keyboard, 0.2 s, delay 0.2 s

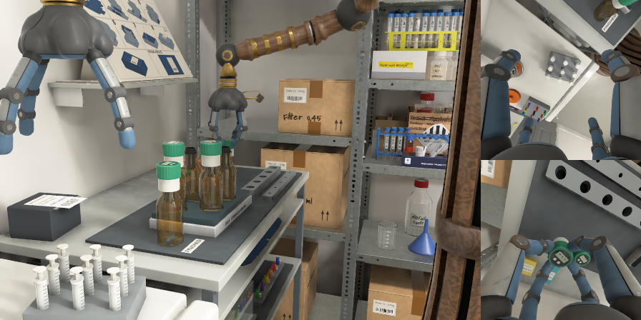R -42 265 1504, -1 100 1, -63 1 -78, 44, tips 0 -32 178, 31 0 177, 0 31 178, -33 0 178. L -253 106 668, 0 100 0, 50 0 87, 195, tips 0 110 179, 110 0 179, 0 -110 179, -110 0 179. Base. Camera 398, 0 22 98, 100 -1 0

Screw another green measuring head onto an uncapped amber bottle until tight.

R> r25 s44 q21 x15
